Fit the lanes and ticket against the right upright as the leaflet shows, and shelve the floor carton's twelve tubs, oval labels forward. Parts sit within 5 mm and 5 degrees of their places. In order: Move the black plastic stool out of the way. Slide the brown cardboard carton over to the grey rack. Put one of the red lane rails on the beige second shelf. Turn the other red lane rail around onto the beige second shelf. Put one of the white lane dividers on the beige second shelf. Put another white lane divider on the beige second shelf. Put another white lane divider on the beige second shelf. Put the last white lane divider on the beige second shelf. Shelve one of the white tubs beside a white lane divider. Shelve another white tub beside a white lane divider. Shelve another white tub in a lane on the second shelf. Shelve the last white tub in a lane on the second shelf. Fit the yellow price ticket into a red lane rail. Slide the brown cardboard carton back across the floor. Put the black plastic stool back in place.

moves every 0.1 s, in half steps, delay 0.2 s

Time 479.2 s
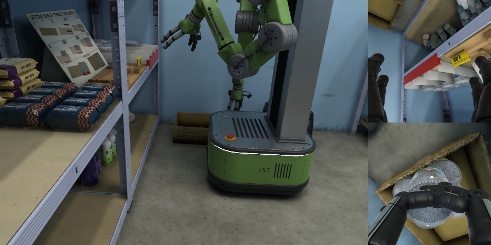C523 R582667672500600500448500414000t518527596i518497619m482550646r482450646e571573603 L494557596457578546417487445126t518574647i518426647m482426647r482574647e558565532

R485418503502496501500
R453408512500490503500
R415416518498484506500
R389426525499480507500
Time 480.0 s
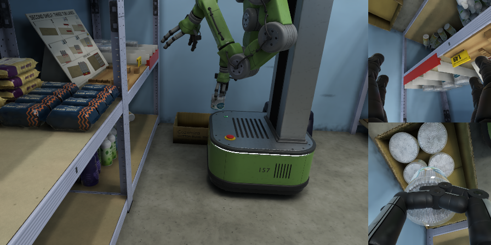C523 R556641677496600500464498407000t518527595i518496617m482550647r482450647e578569602 L494557596457578546417487445126t518574647i518426647m482426647r482574647e558565532

R375436527500476510500
R375432527500478510500
R375432527501478511500
R378430527503476512500
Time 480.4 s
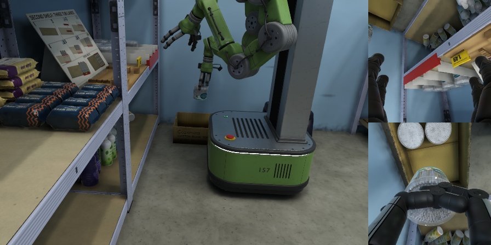C523 R530628682491600499480497402000t518527596i518496618m482550647r482450647e576569615 L494557596457578546417487445126t518574647i518426647m482426647r482574647e558565532

R382424525503474512500
R392410518508472516500
R407396511511468521500
R428380502515464527500
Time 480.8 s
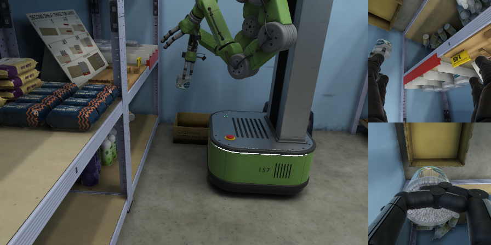C523 R504613687484599499498498400000t518527596i518496618m482550647r482450647e565567630 L494557597457578546417487445126t518574647i518426647m482426647r482574647e558565532

R448370495518464532500e494472505
R469364488523464533500
R482362484527466534500
R484362478528466532500
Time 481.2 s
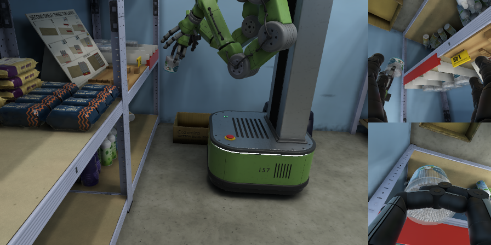C523 R489588688464593504523513403000t518527595i518496618m482550647r482450647e560561635 L494557597457578546417487445126t518574647i518426647m482426647r482574647e558565531

R477368474529466528500
R450392463523472513500
R421422451514478495500
R394456440504484478500
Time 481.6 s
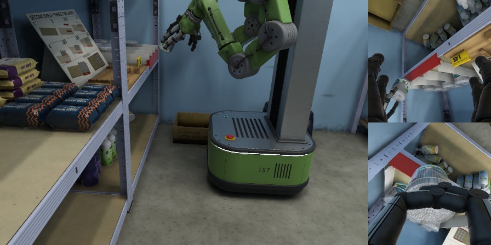C523 R484559683444582511540538417000t518527595i518496618m482550647r482450647e561557633 L494557596457578546417487445126t518574647i518426647m482426647r482574647e558565531

R381482435500490467500
R376494434497494462500
R381496435495494464500
R390496440495494468500
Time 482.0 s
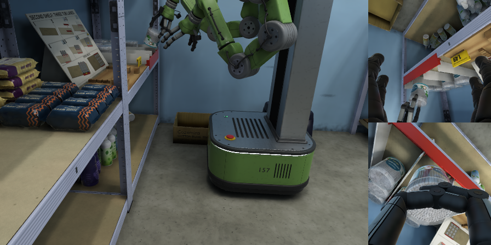C523 R461552670459591508556532423000t518527595i518496618m482550647r482450647e544545637 L494557597457578546418486445126t518574647i518426647m482426647r482574647e558565531

R399496444495494471500
R407496450497496472500
R416496455496496476500
R425496462496496479500
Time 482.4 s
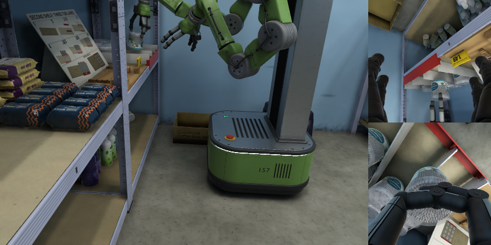C523 R439552657484599503565513425000t518527595i518496618m482550647r482450647e519525637 L494557596457578546418486445126t518574647i518426647m482426647r482574647e559565531

R444498471497498485500
R465498480498498493500
R485498493
hold
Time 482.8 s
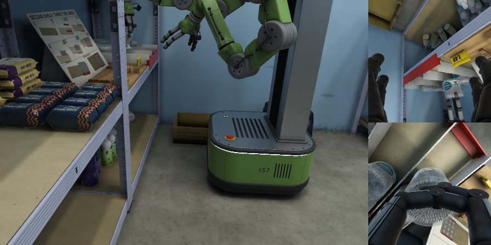C523 R425552649500600500568500427000t518527595i518496618m482550647r482450647e500508635 L494557596457578546418486445126t518574647i518426647m482426647r482574647e559565531

R502500501
hold
hold
hold
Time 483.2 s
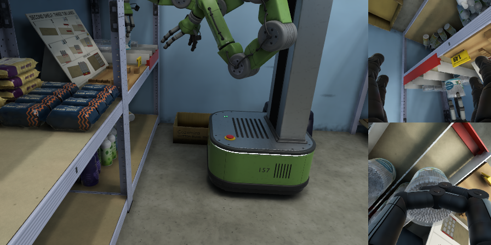C523 R424552649500600500568500427000t518527595i518496618m482550647r482450647e498507635 L494557596457578546417487445126t518574647i518426647m482426647r482574647e559565531

hold
R504496498
hold
hold
R501500498
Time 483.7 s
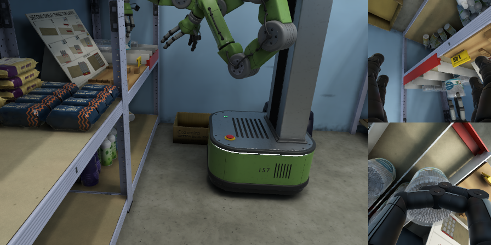C523 R424552649499600500568500427000t518527595i518496618m482550647r482450647e498507635 L494557596457578546417487445126t518574647i518426647m482426647r482574647e559565531

R502516501501504498500e497500500 Le499502502
R500534503
R500546503500504500500
R502550501
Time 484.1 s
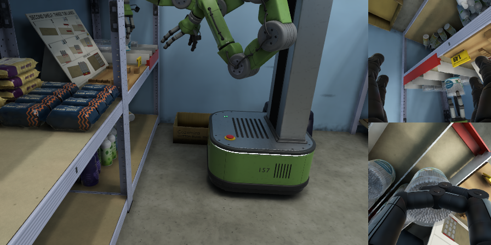C523 R424555649500600501567500426000t518527595i518496618m482550647r482450647e498507635 L494557596457578546417487445126t518574647i518426647m482426647r482574647e559565531

R501542498
R500534497
R497520500
R494512501
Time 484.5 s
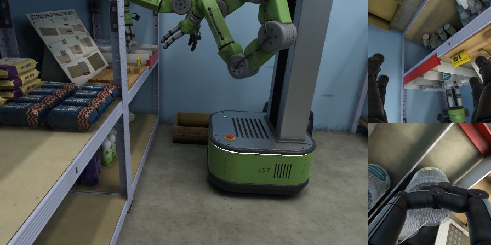C523 R423565649500600500566500425000t518527595i518496618m482550647r482450647e498514635 L494557596457578546417487445126t518574647i518426647m482426647r482574647e558565531

R496510499
R500512497
R501510498
R503504500
